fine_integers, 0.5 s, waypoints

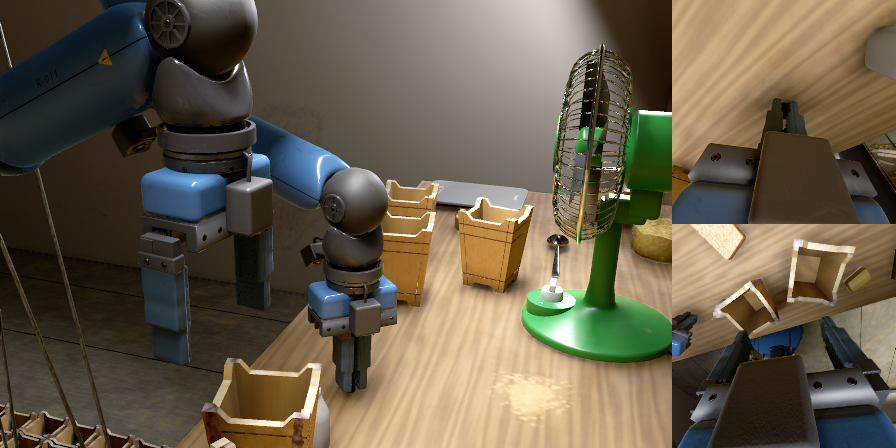R 609 -192 1100, 0 0 -100, 0 -100 0, 94. L 584 100 889, 0 0 -100, -64 -77 0, 9. Camera 933 -610 1356, -44 84 -32, 88 47 1
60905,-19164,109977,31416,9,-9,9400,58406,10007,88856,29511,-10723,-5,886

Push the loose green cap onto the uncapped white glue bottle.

60901,-19156,109979,31415,9,-4,9400,58708,7566,96798,29510,-10723,-5,41
